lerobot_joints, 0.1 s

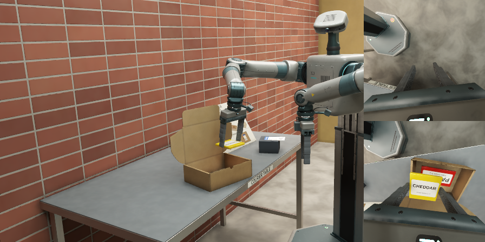R joints 99 2 -108 76 96 -86 142, 649 28 176, 6 -21 -98, 94 35 -2, 99. L joints 110 62 -124 132 86 -72 41, 442 322 144, 0 0 -100, 45 89 0, 60. Torso joints 734. Base. Camera 1325 1564 624, -27 -94 -20, -96 29 -6
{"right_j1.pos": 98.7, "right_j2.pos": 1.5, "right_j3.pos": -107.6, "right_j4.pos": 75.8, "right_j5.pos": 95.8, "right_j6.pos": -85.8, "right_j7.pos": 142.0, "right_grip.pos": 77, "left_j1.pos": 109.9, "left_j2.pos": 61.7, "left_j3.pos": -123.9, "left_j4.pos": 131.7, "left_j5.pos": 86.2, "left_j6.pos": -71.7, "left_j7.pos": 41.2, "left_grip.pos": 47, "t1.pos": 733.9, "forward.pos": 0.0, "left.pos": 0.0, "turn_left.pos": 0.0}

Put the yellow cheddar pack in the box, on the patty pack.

{"right_j1.pos": 93.8, "right_j2.pos": -3.2, "right_j3.pos": -109.0, "right_j4.pos": 61.4, "right_j5.pos": 93.4, "right_j6.pos": -84.1, "right_j7.pos": 133.9, "right_grip.pos": 66, "left_j1.pos": 109.9, "left_j2.pos": 61.8, "left_j3.pos": -123.9, "left_j4.pos": 131.7, "left_j5.pos": 86.2, "left_j6.pos": -71.7, "left_j7.pos": 41.2, "left_grip.pos": 47, "t1.pos": 734.1, "forward.pos": 0.1, "left.pos": 0.0, "turn_left.pos": 0.0}
